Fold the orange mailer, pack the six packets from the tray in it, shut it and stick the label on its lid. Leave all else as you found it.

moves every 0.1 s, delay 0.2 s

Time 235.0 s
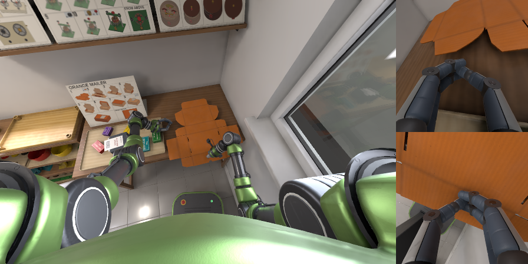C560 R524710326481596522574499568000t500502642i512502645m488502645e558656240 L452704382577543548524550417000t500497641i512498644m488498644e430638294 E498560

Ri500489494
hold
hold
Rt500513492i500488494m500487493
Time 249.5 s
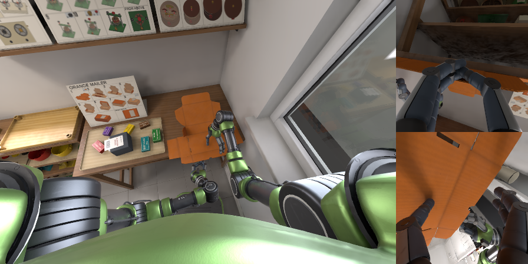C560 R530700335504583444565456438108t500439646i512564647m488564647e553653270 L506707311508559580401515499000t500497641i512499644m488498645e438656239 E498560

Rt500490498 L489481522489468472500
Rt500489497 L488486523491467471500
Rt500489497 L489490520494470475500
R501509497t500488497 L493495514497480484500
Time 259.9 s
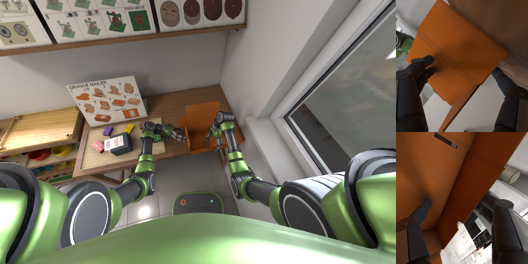C560 R531700334504583445564456438067t500435646i512519647m488520647e554653269 L483694354595519477508556582103t500563645i512442647m488442647e443652270 E498560

R502509499496494496500 Lt500492501i500503500m500504501
R503509500496492496500
R503509500496491496500 Li500503500
R502510499496493496500
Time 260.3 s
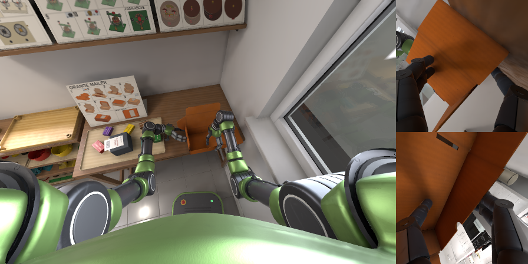C560 R531700335506583445567456440067t500435646i512519647m488520647e554653270 L483694354595519477509556582101t500561645i512444647m488443647e443652270 E498560

Lt500495501i500499500m500501500
Lt500496501
Lt500497501i500498500m500499500
R501510497 Li500498500
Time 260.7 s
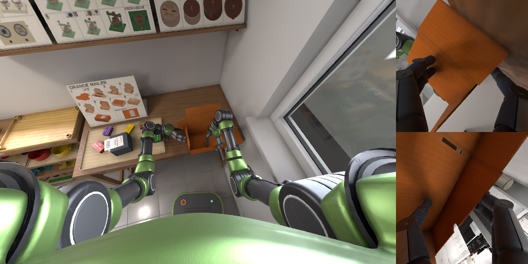C560 R532700335510583446570456444067t500436646i512519647m488520647e553653271 L483694354595519477509556582100t500561645i512444647m488444647e443652270 E498560

Lt500497501i500498500
L506500498500493501500t500496501i500499500
L510499496500485503500t500493501i500501500m500502500
L513499494501480508500t500492501i500503500m500503500
L515499494502480512500
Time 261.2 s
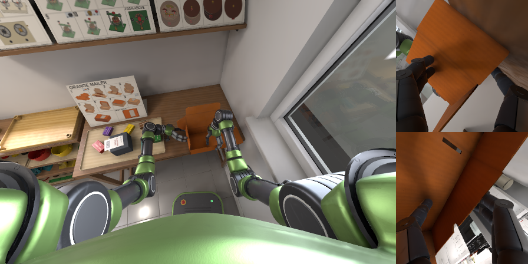C560 R532700336510583446570456444067t500436646i512519647m488520647e553653271 L484694354596520482504556583102t500562645i512443647m488443647e443652269 E498560

L515500495504483516500
L516502496506485519500t500494501i500502500
L515504497509487521500t500495501i500502501m500499500
L514506496511490523500i500502501m500498500
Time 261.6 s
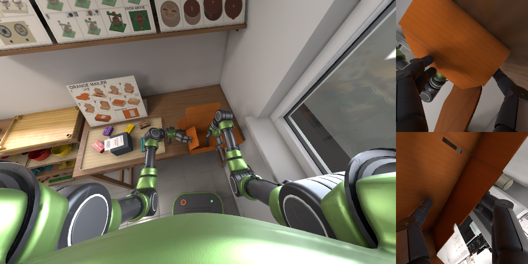C560 R532700336510583446570455444066t500436646i512519647m488520647e553653272 L488694353594535504477552582101t500562645i512442646m488445647e447656253 E498560

L511508496513493523500t500496501i500501501
L509510496514496523500t500496501m500498500
L505509499511495521500
L500507503507493519500t500493501i500503500m500501500
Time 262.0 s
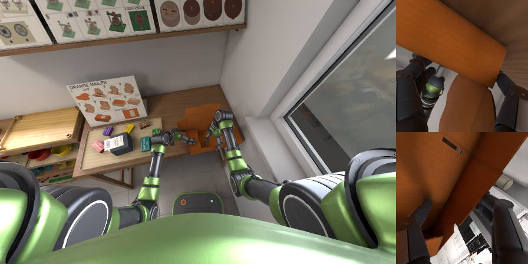C560 R531700336510583446570456444066t500436646i512519647m488520647e553653272 L491696353579557520456531584103t500563645i512441646m488444647e447657242 E498560

L496505505501487516500t500490502i500506501m500503501
L492503505496481514500t500490502i500508501m500504501
L491502498491477514500t500494501i500507501m500502500
R501509497496499496500 L491502491489477514500i500506501
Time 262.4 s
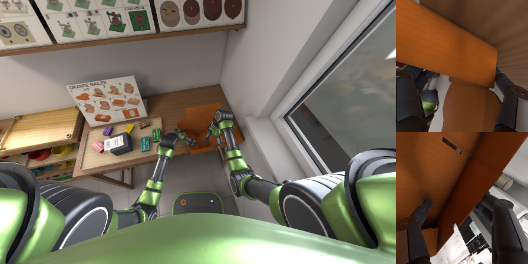C560 R531700336510583446570456444067t500436646i512519647m488520647e553653272 L491699354562572531443515580100t500559646i512439646m488445647e446657239 E498560

L494502490491483510500t500498500i500505501m500499500
L497501494t500499500i500503501m500498500
L498500498498497502500t500504500i500499500m500496500
Lt500504499m500497499
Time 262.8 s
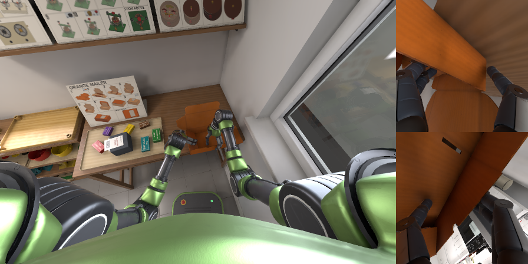C560 R531700336510583445571456445067t500435646i512518647m488520647e553653272 L488700351543583535423514562093t500555646i512443647m488446647e447657241 E498560

hold
L500501500t500499500i500499500m500501500
L501502496500492498500t500490500m500509500
L501504491500481496500t500488500m500512500
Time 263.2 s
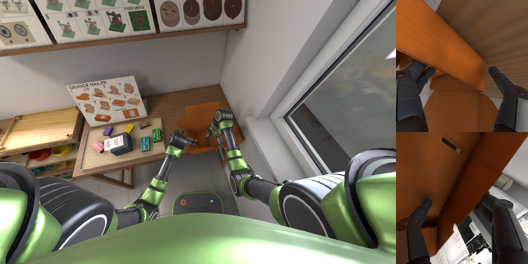C560 R531700336510583445570455445067t500435646i512518647m488520647e553653272 L488699351542584535421514560099t500559645i512442647m488443647e447657241 E498560

L501505487500473495500t500489500m500511500
L501506487500470494500t500488500m500511500
L501505489497469495500t500488500m500512500
L502505491493470496500t500488500m500512500
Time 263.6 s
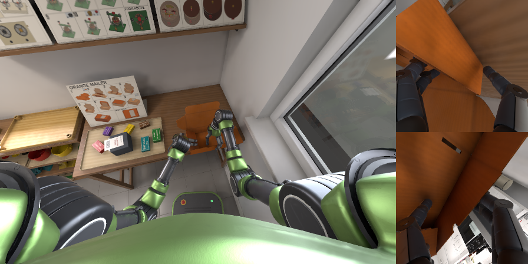C560 R531700336510583445570455445067t500435646i512518647m488520647e553653272 L488701348537582544410518540082t500547646i512441647m488454647e446657239 E498560

L503504493491470497500t500499500i500502500m500500499
L503505493490471497500t500498499i500505500m500502499
L501506496491479501500i500505501
L500508498492490506500t500495499i500507500m500506500
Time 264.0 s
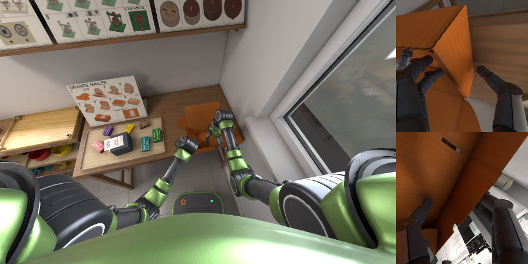C560 R531700336510583445570455445067t500435646i512518647m488520647e553653272 L488702345523584550403525502068t500537646i512441647m488461646e447657242 E498560

L499507500495497507500m500506500
Lt500496500i500504500m500506500
Lt500496500i500504500m500507500
Lt500496500i500504500m500507500
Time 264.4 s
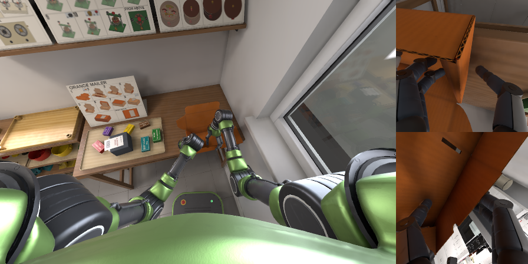C560 R531700336510583445570455445067t500435646i512518647m488520646e553653272 L488704343512588546403520487060t500533645i512448647m488463646e451656248 E498560

Lt500497500i500504500m500507500
Lt500497500i500504500m500507500
Lt500497500m500507500
Lt500497500i500503500m500508500
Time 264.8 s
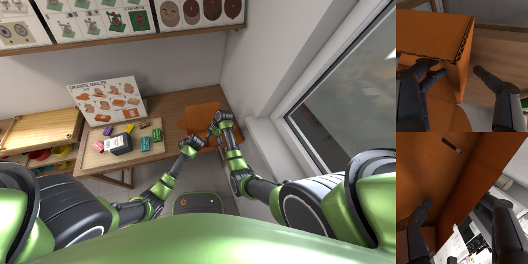C560 R531700336510583445570456445067t500435646i512518647m488520647e553653272 L488704343511588546403519487053t500529645i512452647m488466646e452656249 E498560

Lt500496499i500504500m500509499
Lt500495499i500505500m500509499
Lt500494499i500505500m500510499
Lt500494499i500506499m500511498
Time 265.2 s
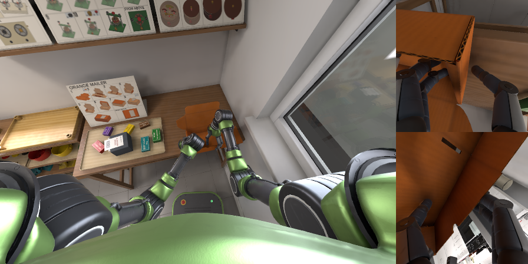C560 R531700336510583445570456445067t500435646i512518647m488520647e553653272 L488704343511588545403519487045t500525644i512456647m488469647e451656249 E498560

Lt500494499i500506499m500512498
Lt500494499i500506500m500512498
Lt500493499i500506500m500513498
Lt500492498i500506499m500513497
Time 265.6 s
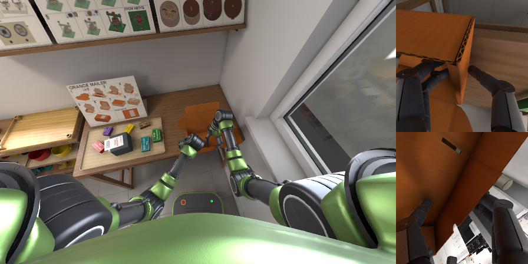C560 R531700336510583445571456445067t500435646i512518647m488520647e553653272 L488704343511588545403519487033t500518643i512463646m488473646e452656249 E498560

L497500500501503494500t500491497i500507499m500513497
L495499500502506488500t500490497i500507499m500513497
L492499499504508483500t500489496i500506499m500512497
L492498499504509481500t500491498
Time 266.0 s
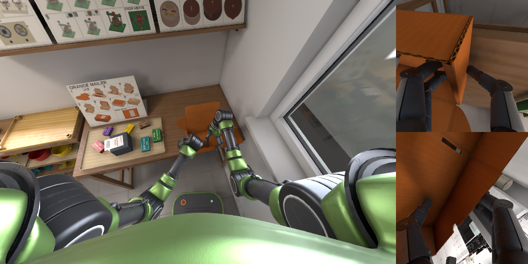C560 R531700336510583445570455445067t500435646i512518647m488520647e553653272 L488705343515588545403522489023t500515643i512470645m488479646e451656248 E498560

L493497499504507484500t500490497i500504500m500517495
L494497499503505489500t500491496i500505499m500519493
L496497499t500488495i500509498m500522492
Lt500488495i500510497m500524491
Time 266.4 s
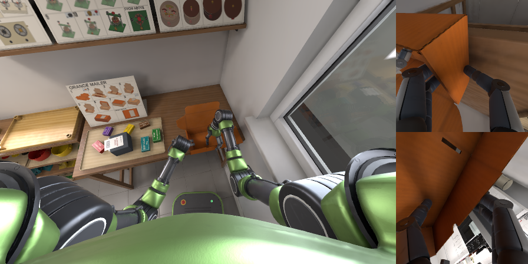C560 R531700336510583445571456445067t500435646i512518647m488520647e553653272 L486704343537581546409542500019t500511643i512472646m488477648e446657240 E498560

L498497500501500499500t500488495i500511497
Lt500487494i500511497m500525491
Lt500486494i500511497m500525490
Li500512497m500526490
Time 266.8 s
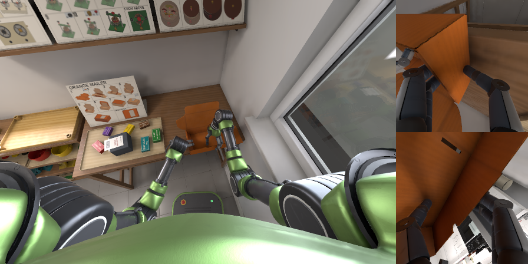C560 R531700335510583445571456445067t500435646i512518647m488520647e553653272 L486704343540579546411545502018t500510643i512473646m488478648e445656238 E498560

Lt500485493m500526489
L498498499500499500500t500484492i500513496m500527489
L498500500499497506500
L500503500497493513500t500483492i500514496m500528488
L501505500495491519500t500482491i500515495m500529487
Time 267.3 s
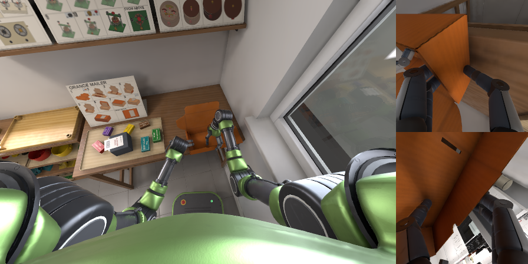C560 R531700336510583445571456445068t500435646i512518647m488520647e553653272 L486704343539579547410544501017t500510643i512474646m488478648e445656238 E498560

L501507500495490520500
R500510498i500503500 L499507500497495510500
Ri500505500 L496505500500502496500t500481490i500513497
Ri500506500 L493503499502507485500
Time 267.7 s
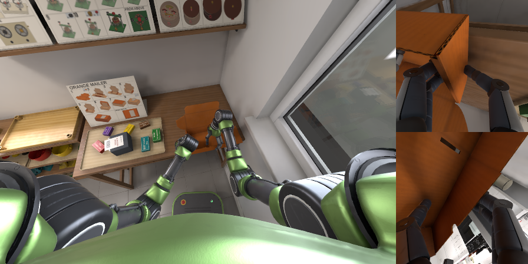C560 R531700336510583446571456445068t500434645i512517646m488520647e552653273 L486704343518587546404525491016t500511643i512476644m488479647e448657245 E498560

Ri500503500 L492501499504509481500
Ri500499500 L493499499503507485500
Ri500497500
Lt500484492i500516495m500531487
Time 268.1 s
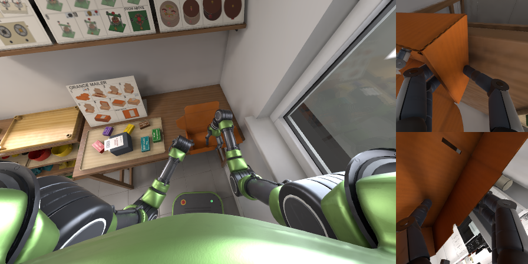C560 R531700336510583445571456445069t500435646i512523647m488520647e553653272 L486704343536581547409541499016t500509642i512474646m488478648e446657240 E498560

hold
Ri500497500
Ri500496500
Ri500495500
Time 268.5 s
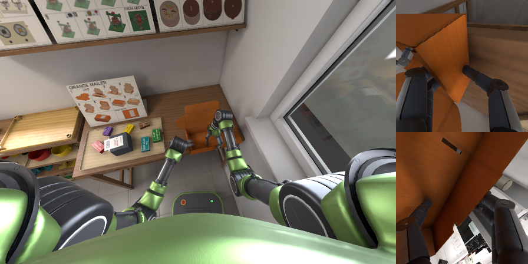C560 R531700336510583445571456445069t500435646i512521647m488520647e553653272 L485704343540579546411545501013t500508642i512476645m488480648e445656237 E498560

Ri500495499
Ri500495498
hold
L499500500499497506500
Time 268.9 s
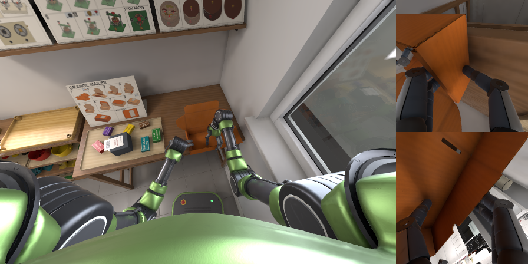C560 R531700336510583445571456445068t500434646i512519647m488520647e553653272 L485704343540579546411545502013t500509642i512477645m488480648e445656237 E498560

L501503500497493513500
L502505500495490519500i500511496m500528487
L503508500495490521500
L501507500497495510500
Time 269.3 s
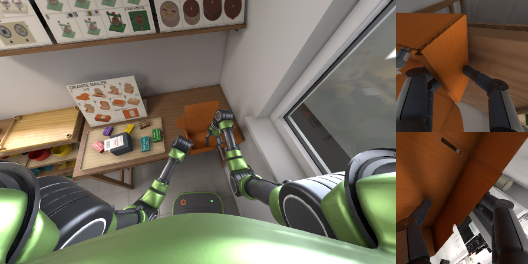C560 R531700336510583446571456445068t500434645i512519646m488520647e553653272 L486704343530583547407536496012t500509642i512478645m488481647e446657240 E498560

L497505500500502496500i500508498m500526488
L494503500502507484500
L494500499503509480500
L495499499503507485500
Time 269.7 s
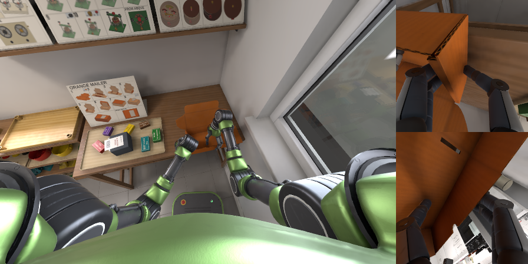C560 R531700336509583446571456445068t500434645i512518646m488520647e552653272 L486704343523585547405530493012t500509642i512478644m488482646e448657245 E498560

L497498499502504492500
hold
hold
Lt500483493i500510497m500528488
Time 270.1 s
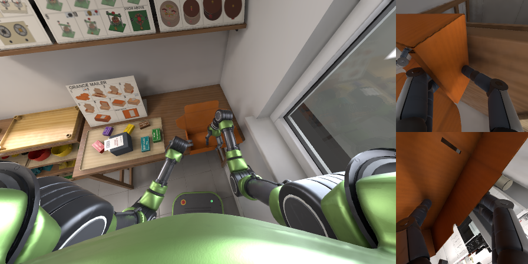C560 R531700336509583445571456445068t500434646i512519646m488520647e553653272 L485704343540579547411545501009t500507642i512479645m488482646e445656238 E498560

hold
hold
Lt500482491i500509497m500528487
Lt500481490
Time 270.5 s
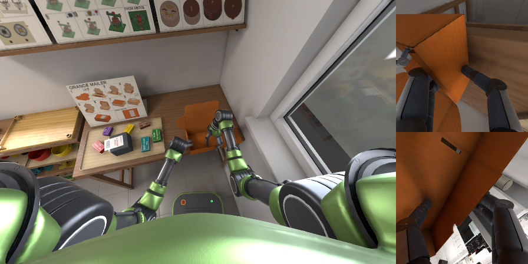C560 R531700336509583445571456445068t500434646i512519646m488520647e553653272 L485704343540579547411545501005t500507643i512482644m488485647e445656237 E498560

hold
L501500500499497506500
L503502501497493513500m500528486
L505504501495490519500
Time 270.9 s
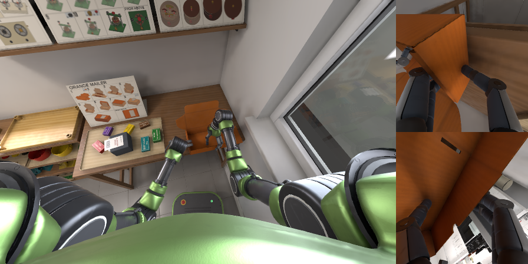C560 R531700336509583446571456445068t500434646i512519646m488520647e553653272 L485704343540579547410544501005t500506643i512483644m488486647e445656237 E498560

L507506502494489521500
L507507502494489522500
L507508502494489523500i500505498
L506510502495490522500t500479488i500508497m500523490
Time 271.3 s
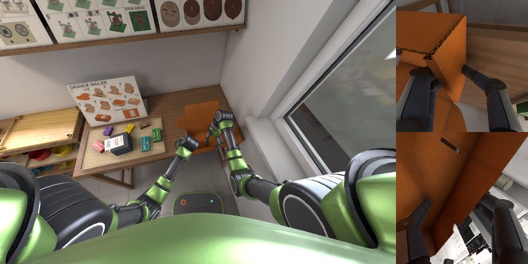C560 R532700336510583446571456445068t500434645i512519646m488520647e553653273 L486704343515588546403522489004t500506643i512485643m488487646e449657245 E498560

L506511502495491520500
L505512502496493514500
L503514502496496507500
L501513501498501496500
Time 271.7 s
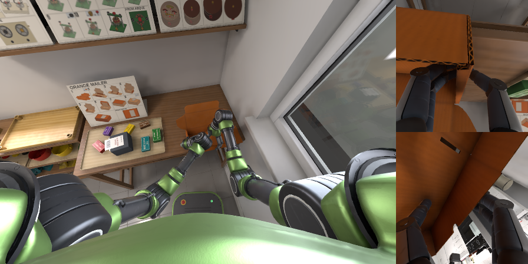C560 R532700336510583446570456445068t500434645i512518646m488520647e553653273 L487705344486590542403496476003t500508643i512487642m488488645e458655256 E498560

L499510501500506487500
L499509501501507486500
hold
hold
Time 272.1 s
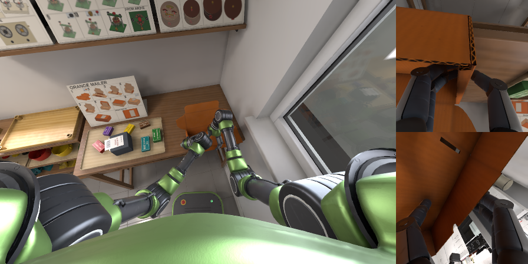C560 R531700336510583446571456445068t500434645i512518646m488520647e553653273 L487705344492590543402502478003t500508643i512487642m488488645e458655256 E498560

hold
R501498498t500501500i500501501m500511501 L501505501
R501484498t500511500i500501500m500516500 L498501501
R502463499t500513500 L485501498499501499500
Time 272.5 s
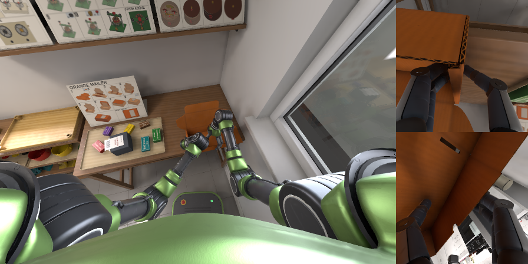C560 R532700336510583446571456445069t500433645i512518646m488520647e553653273 L486705344497590544402506481003t500508643i512487642m488488645e455656253 E498560

R506447503499497498500t500513500 L470501493499502500500
R515453510506485497500t500512500 L460501487499503500500
R525469519513471496500t500513500 L457501485500503500500t500481489i500511496m500524490
R533487529519458495500t500513500 L457501486500503500500
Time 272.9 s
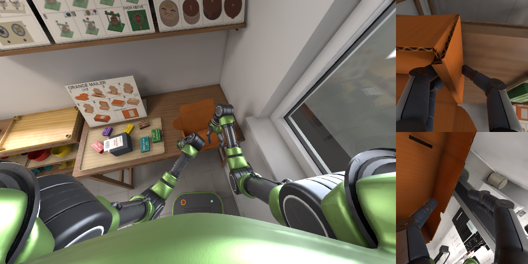C561 R533687335513582444571453447064t500446645i512519646m488535647e552652272 L480704341498590543402506483003t500506642i512483644m488487646e452656248 E498560

R536497537522450494500t500507500i500504500 L458502487500503500500
R535501541522446492500t500507500i500516500 L464503489500503501500
R531501543522445491500i500516500 L472506491
R523501543520444489500 L483508494500501501500
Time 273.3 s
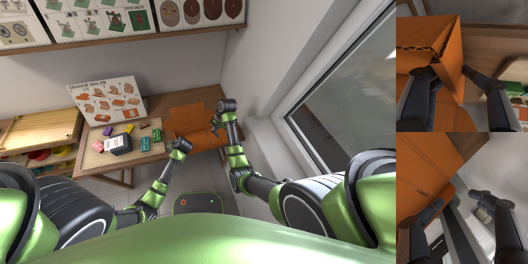C560 R546682347539590479588457479052t500459645i512521646m488536647e553652274 L465704337501590543401507487003t500506642i512483644m488487647e446656239 E498560

R516500542518443487500 L492509496
R507498538515443485500
R501494534513443484500 L497509498
R494491528512442483500
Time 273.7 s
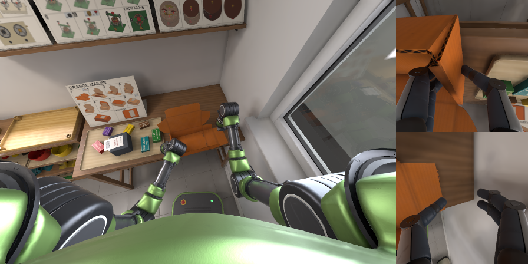C560 R554682364547582533578444528056t500463645i512535646m488536647e553653270 L460705336501590544401507489003t500505642i512483644m488487647e444656234 E498560

R490490522510442482500 Lt500481489i500510497m500523490
R487490516508442480500
R485492510506442479500
R483495501503443478500
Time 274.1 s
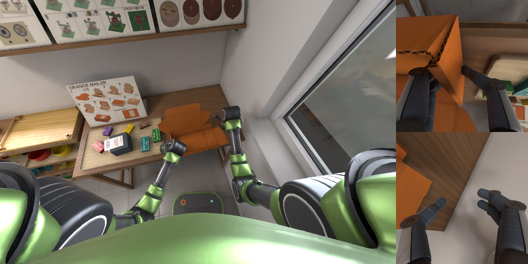C560 R552679375524567570531426560056t500463645i512536646m488536647e554654266 L460705336501590544401507489003t500505642i512483644m488486647e444656234 E498560

R483499492500443476500
R486503483498444475500
R490506477496444474500
R496508472493444473500
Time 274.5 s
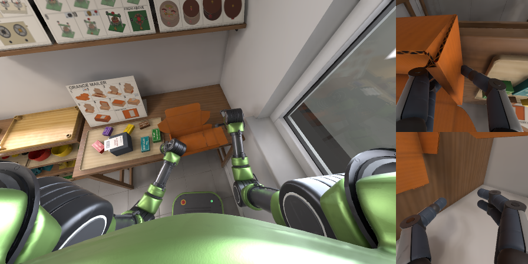C560 R546678376487563576465425556056t500463645i512536646m488536647e555655262 L460705336501590544401507489003t500504641i512482644m488486647e444656234 E498560

R501509468491445472500
R507508464489446471500
R511506463488450472500
R509504472491465481500
